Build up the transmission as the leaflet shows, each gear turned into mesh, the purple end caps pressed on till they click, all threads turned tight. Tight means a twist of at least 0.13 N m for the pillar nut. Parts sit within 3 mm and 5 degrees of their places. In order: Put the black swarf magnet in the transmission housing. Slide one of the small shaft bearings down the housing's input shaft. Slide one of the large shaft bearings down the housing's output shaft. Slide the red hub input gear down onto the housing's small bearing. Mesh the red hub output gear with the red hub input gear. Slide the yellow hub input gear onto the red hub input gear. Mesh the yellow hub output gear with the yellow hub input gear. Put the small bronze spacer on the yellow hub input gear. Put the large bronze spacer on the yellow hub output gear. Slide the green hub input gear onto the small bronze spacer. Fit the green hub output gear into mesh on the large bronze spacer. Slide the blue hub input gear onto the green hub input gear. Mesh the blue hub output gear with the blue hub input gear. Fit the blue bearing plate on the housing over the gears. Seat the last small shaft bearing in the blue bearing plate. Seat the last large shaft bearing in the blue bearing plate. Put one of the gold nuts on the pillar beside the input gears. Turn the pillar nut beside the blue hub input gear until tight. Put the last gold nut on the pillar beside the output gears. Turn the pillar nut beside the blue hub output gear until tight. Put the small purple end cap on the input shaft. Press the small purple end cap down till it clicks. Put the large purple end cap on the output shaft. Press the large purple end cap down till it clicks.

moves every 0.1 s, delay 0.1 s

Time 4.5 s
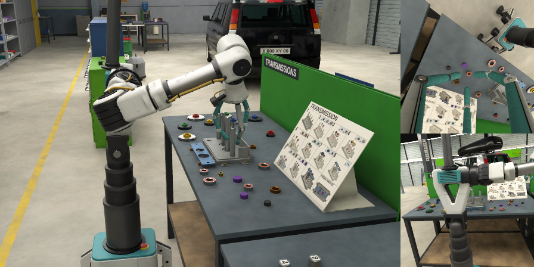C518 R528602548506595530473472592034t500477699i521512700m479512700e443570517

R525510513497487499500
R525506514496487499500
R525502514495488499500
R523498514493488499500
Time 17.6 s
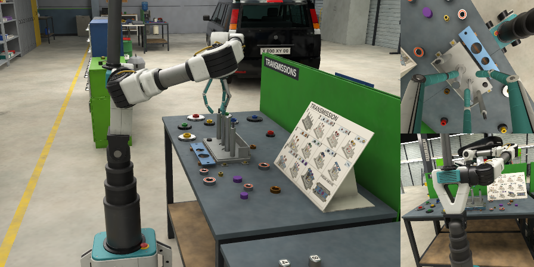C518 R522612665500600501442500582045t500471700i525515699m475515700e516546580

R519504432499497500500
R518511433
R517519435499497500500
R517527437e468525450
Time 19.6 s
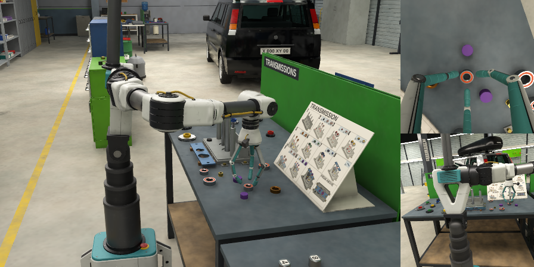C518 R544655585500600500434500575045t500471700i525515699m475515700e476574528

hold
R500506501
R500513501
R500518501
R499516501
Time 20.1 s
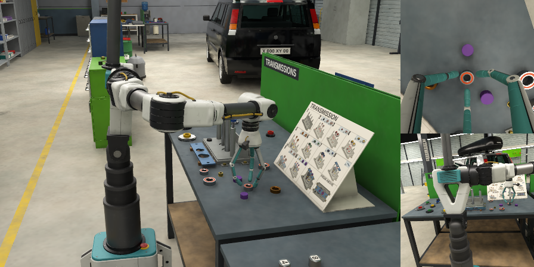C518 R545658585500600500434500575045t500471700i525515699m475515700e477574528

R499510501
hold
hold
Rt500503500i498499500m503498500
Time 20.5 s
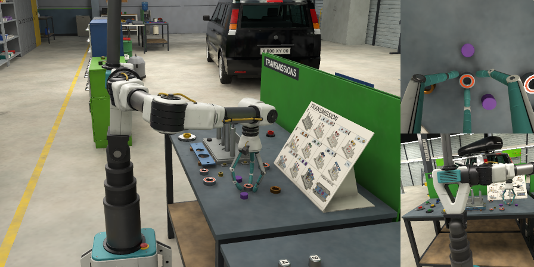C518 R545662585500600500434500575045t500471700i525515699m475515700e477575528

Rt500509500i493496500m508495500
Rt500502499i498499499m503498499
Rt500508498i490494498m510494497
Rt500514496i483490495m517490494
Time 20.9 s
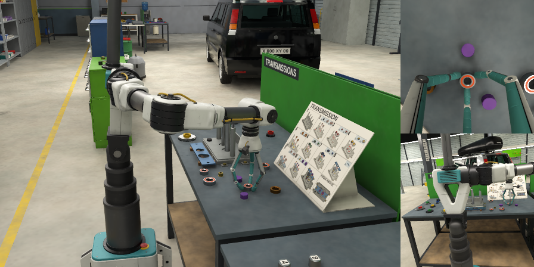C518 R545662585500600500434500575034t500476699i521512699m480511699e477575528

Rt500519494i477487492m523487492
hold
Rt500517495
Rt500516495i478487492
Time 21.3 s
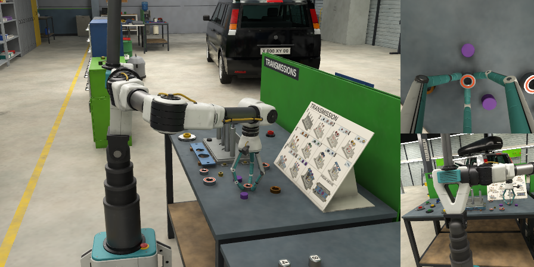C518 R545662585500600500434500575028t500480698i518511699m483511699e477575528

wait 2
R497485499500501500500
R494471498500503500500
R487457494500507500500
R480450491500512500500
R474449487500516500500
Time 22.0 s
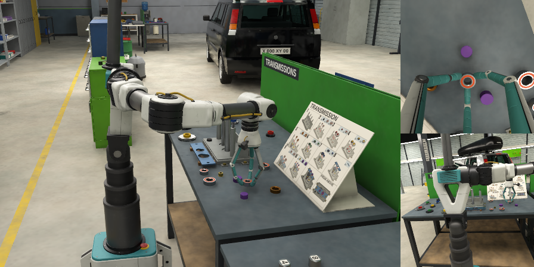C518 R543655584500600500436500577028t500480698i518511699m482511699e475574527

R471450484500518500500
R469452483500519501500
R469453483500519501500
R469453484500520501500
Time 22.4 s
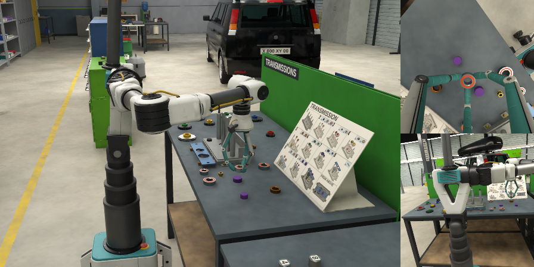C518 R535639579501600500451500587028t500480698i518511699m483511699e466573523

R469452484500520500500
R470453484499519500500
R471456485499518501500
R475462487499515501500
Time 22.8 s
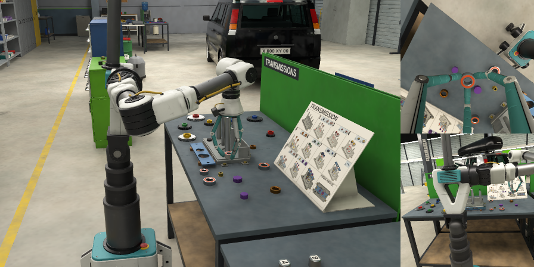C518 R525624573501600501472500596028t500480698i518511699m483511699e457574520

R480470491500512501500
R488481494500508500500
R493490498
R497496500
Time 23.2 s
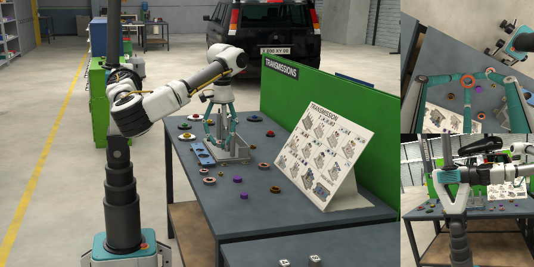C518 R518613569500600500487500599028t500480698i518511699m483511699e453574519

hold
Rt500515496i477488491
hold
B499501504
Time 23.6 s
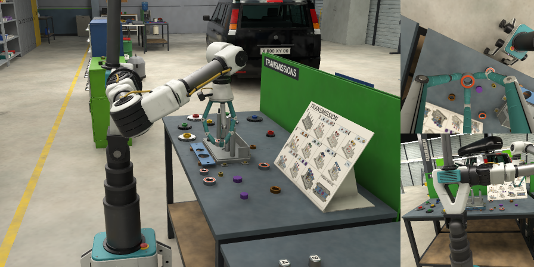C518 R518613569500600500489500599028t500480698i518512699m482510699e453574519

B496503514
B491505530
B486508546
B481510559
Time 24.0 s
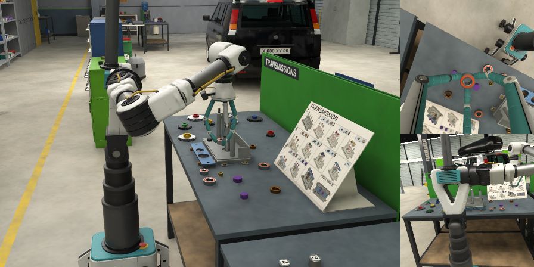C518 R521613578500600500481500598028t500480698i518512699m482510699e460574524

B478512568
B477513574
B477513576
B478512573
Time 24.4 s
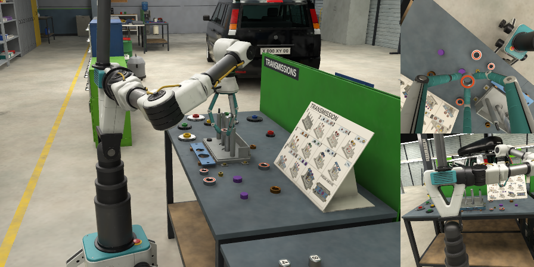C518 R525612602500600500464500593028t500480698i518512699m482510699e473574535

B479510566
B483509555
B487507541
B493504526
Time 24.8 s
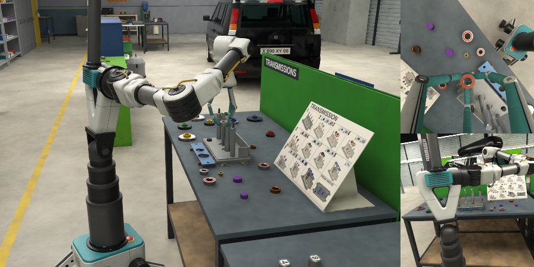C518 R525612626500600500448500585028t500480698i518512699m482510699e486574552

B497502512
B500502512
B501503524
B502505541
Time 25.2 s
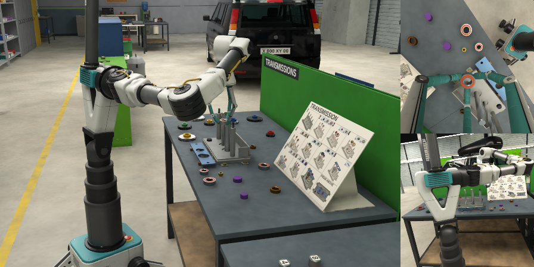C518 R525613632500600500444500583028t500480698i518512699m482510699e490574557

B502508554
Ri478487492m522489492 B503510565
B503510572
B503510576
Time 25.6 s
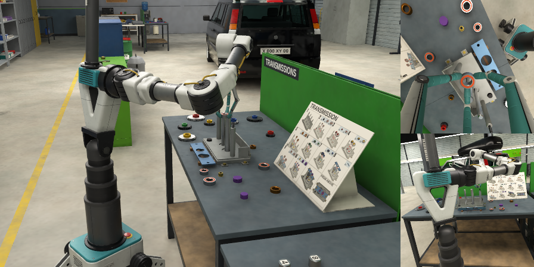C518 R527613663500600500429500571028t500480698i518511699m483511699e508574583

B502509574
B502508569
B502507559
B502506547
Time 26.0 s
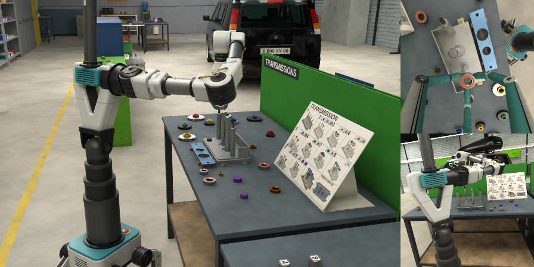C518 R524613690500600500418500557028t500480698i518511699m483511699e518574605

R499499499 B502504532
B501502516
hold
hold
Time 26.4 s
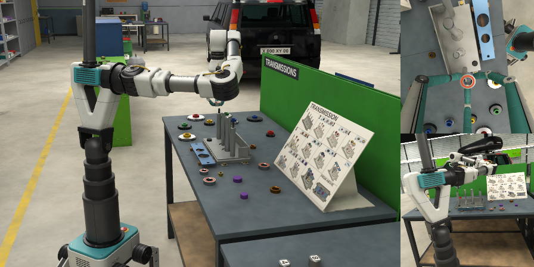C518 R521613702500600500414500551028t500480698i518511699m483511699e522574620

Ri477487491m522487492
hold
hold
hold
hold
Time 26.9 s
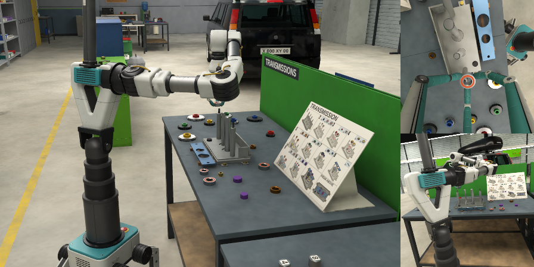C518 R522613702500600500414500551028t500480698i518511699m483510699e522574620

R501497494500504500500
R504496488500508500500
R508495480500513500500
R511495474500516500500
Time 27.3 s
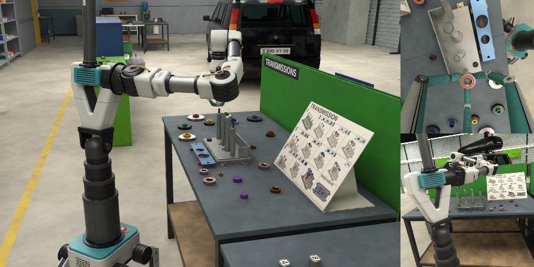C518 R522612700500600500416500555028t500480698i518511699m483510699e522574619

R511498473500518500500
R511501475500517500500
R508504480500513500500
R506505485499510500500
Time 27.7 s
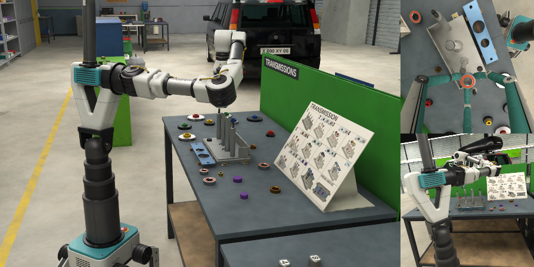C518 R526612692500600500428499570028t500480698i518511699m483510699e519577612

R502504491
hold
hold
hold
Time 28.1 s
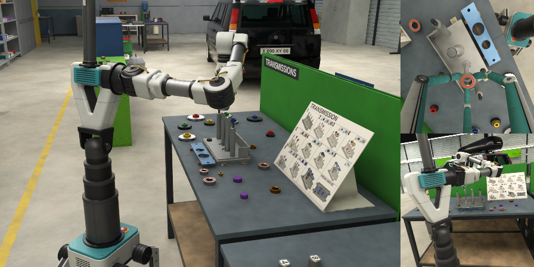C518 R528614689500600500433500574028t500480698i518511699m483510699e517578609

hold
R500504500
R501509501t500514496i476488491
R501514500
R499514500t500511497i482491493m517491494
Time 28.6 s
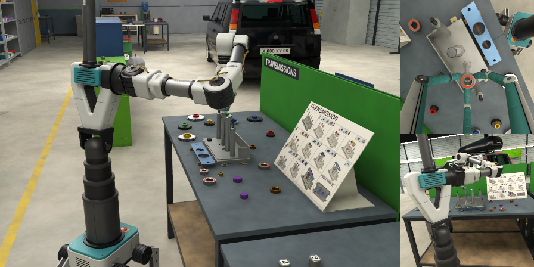C518 R528616689499600499433500574028t500480698i518511699m482510699e517578609

Rt500504499i494497498m506497498
R498503500t500499500i501500500m500501500
R499500500t500499500i502500500m499501500
R499498500t500498500i502501500m499501500
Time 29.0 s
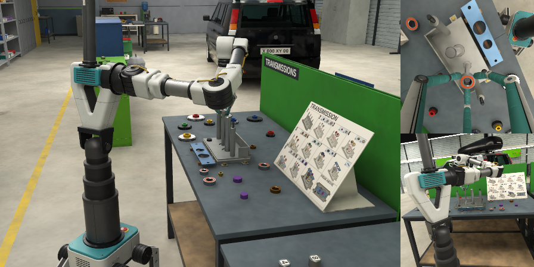C518 R528619689500600500433500574031t500478699i519512699m481511699e516579608

R499493500t500498500i502501500m499501500
R498488500
R499485500m499501500
R498483500t500501501i500499501m501499501
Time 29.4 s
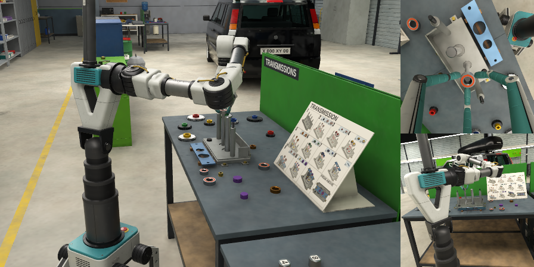C518 R528617689500600500433500574035t500476699i521513699m480512699e516578608

R498487499t500506501i495496501m503498501
R498491500t500503501i492495501
Rt500505500i496497500m505497500
Rt500502499i499499499m503498499
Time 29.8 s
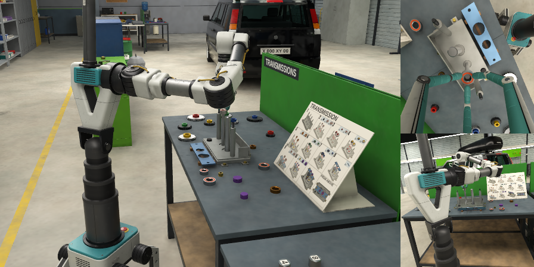C518 R528613689500600500433500574026t500480700i516509700m482511700e517578609

Rt500508498i494496497m508495497
Rt500502500i498499500m502499500
Rt500504499i494497499m506496498
Rt500498501i502501501m498501501
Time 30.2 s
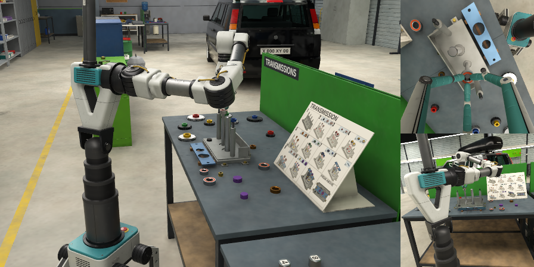C518 R528613689500600500433500574014t500486699i512507698m489507699e517578610

R498501499i502501501
R498507499
R498514499
R499521500
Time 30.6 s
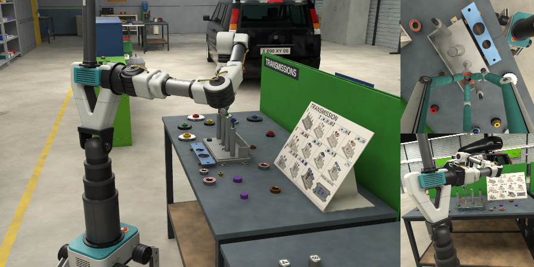C518 R528614689500600500433500574018t500484699i513508699m487508699e517578609

R499530500e494507488
R500541500m499501501e492509486
R500548499e491509485
R500551499t500501500i500501501m500501501e491508485
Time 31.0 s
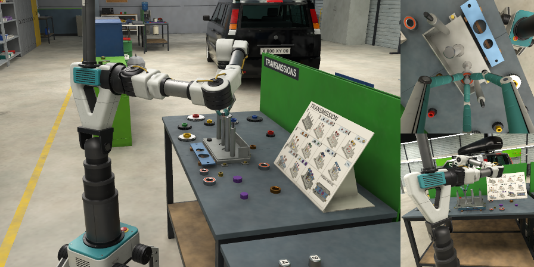C518 R528623689500600500433500574018t500484699i513507698m487507698e515579607

R499552499e491506485
R499552499e492505487
R499552499e493503489
R499552499e494503491
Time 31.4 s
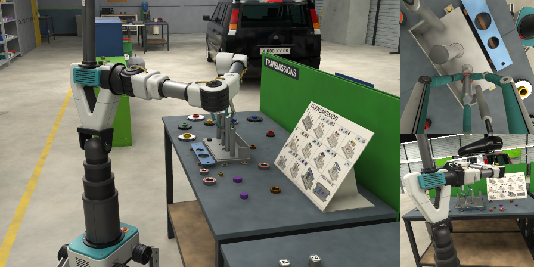C518 R528638689500600500433500574017t500484699i513507698m487507698e513581604

R499548499e496502493
R499541499e497502494
R499532499e498501496
R499526499e498501496
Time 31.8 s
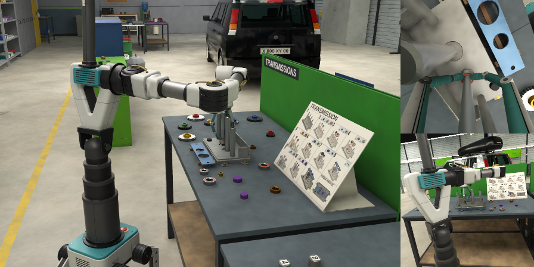C518 R528651689500600500433500574017t500484699i513507698m488507698e512581602

R499520499
hold
R500515499500500500500
hold
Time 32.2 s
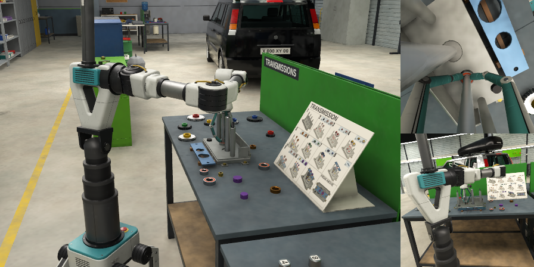C518 R528653689500600500433500574017t500483699i513506697m488506698e512581602

hold
R500515499
R500514499
R500507499t500499501i502502502m497502502
R500498499t500494501i507505502m493505502
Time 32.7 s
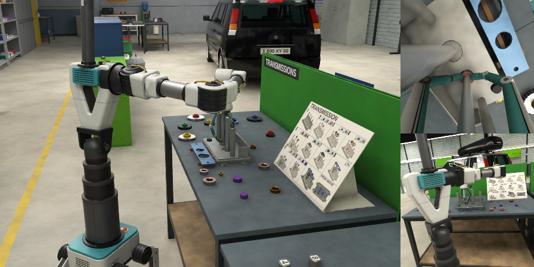C518 R528653689500600501433500574017t500483699i513507697m488507698e512581602

R500485499t500491501i510506502m490506502
R499470499t500490501i511507502m489507502
R498450500t500495500m493504501
R497436500i502501500m498501500e506498507
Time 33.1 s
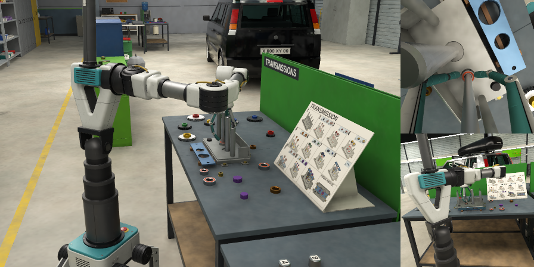C518 R529648689500600500433500575039t500474700i523513699m478513700e512581601

R498429500e508498511
R499428498t500501500i499500500
R503435493
R508445485t500498500i502501500m498501500
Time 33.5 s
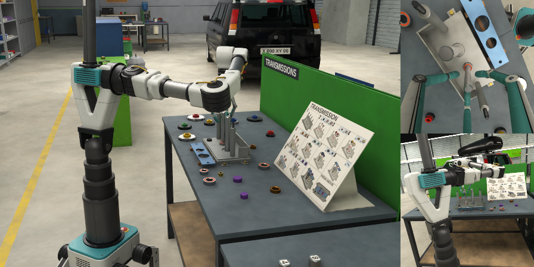C518 R529626689500600501433500574040t500473700i523513699m477513700e514580604

R518459472t500491500i507504500m493504500
R527472459
R534485449e476490468
R538495443e471482463
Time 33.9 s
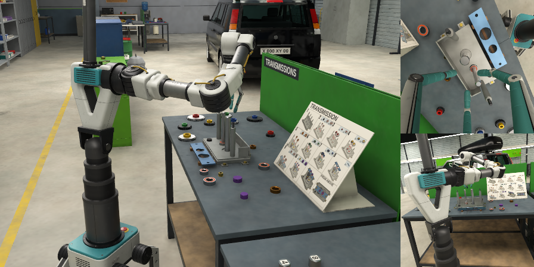C518 R535613680500600501433499574055t500465700i529517700m471517700e513580604

R539504441e466475460
R539512442e465472463
R537523445e466469468
R534533449e470471475
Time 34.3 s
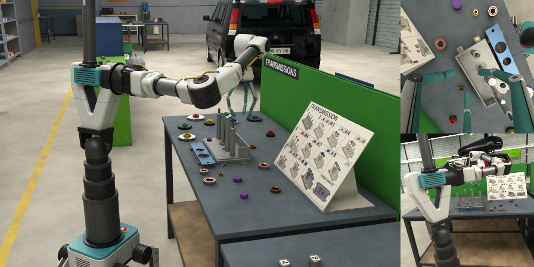C518 R548615661499600500433499574057t500465700i530517700m470517700e503573592

R531543454
R528550458
R526555462
R524556463e494507494
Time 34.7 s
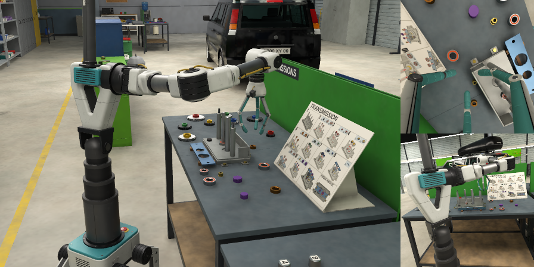C518 R558629646499600500433499574057t500465700i530517700m470517700e494566584

R521556468e498510497
R517553474e502511500
R511545482e504509502
R506534490
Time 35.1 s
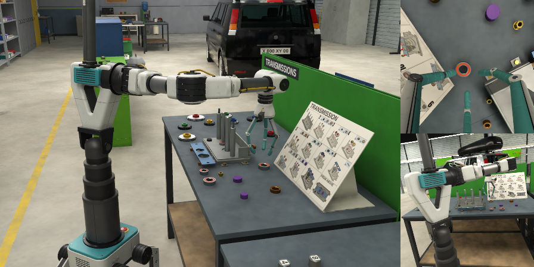C518 R565648635499600500433499574057t500465700i530517700m470517700e492568583

R502520495
hold
hold
hold
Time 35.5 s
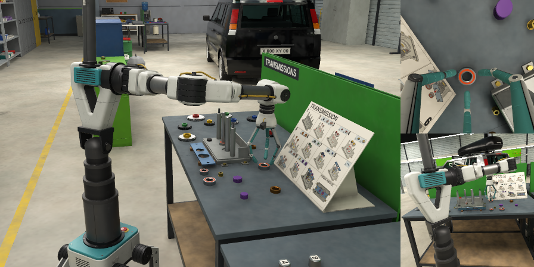C518 R567655633500600500433500574057t500465700i530517700m470517700e493569583

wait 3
R499498501
hold
hold
R499507500
R499514499
R499518499
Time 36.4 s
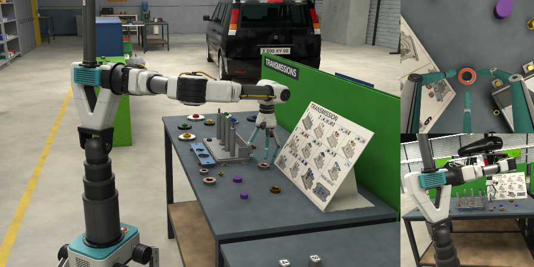C518 R567655633500600500433500574057t500465700i530517700m470517700e493569583

R498516500
R498510500
hold
R499501500
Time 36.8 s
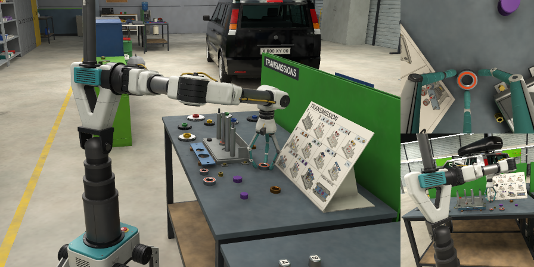C518 R567661633500600500433500574057t500465700i530517700m470517700e494570583

Rt500503500i498498500m503498500
Rt500509500i493496500m507496500
Rt500504499i496498499m504497499
Rt500511497i486492496m513492496
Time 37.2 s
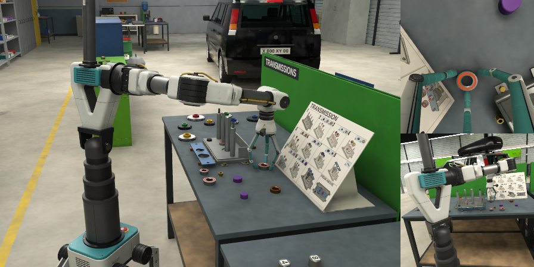C518 R567662633500600500433500574050t500469700i527516700m473516700e494570583

Rt500516495i479488493m520488493
Rt500518495i478487493m522488493
hold
Rm522488493
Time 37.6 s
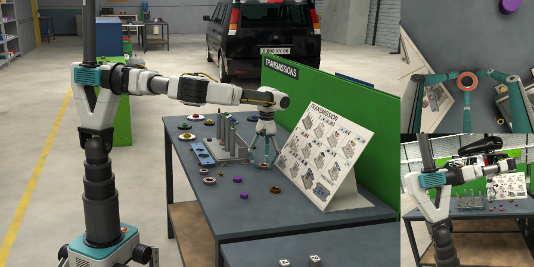C518 R567662633500600500433500574041t500473698i523514698m477513698e494570583

Rt500516496
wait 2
R497484502
R494470505e500499500
R489452511e497496498
R482442517e498495499
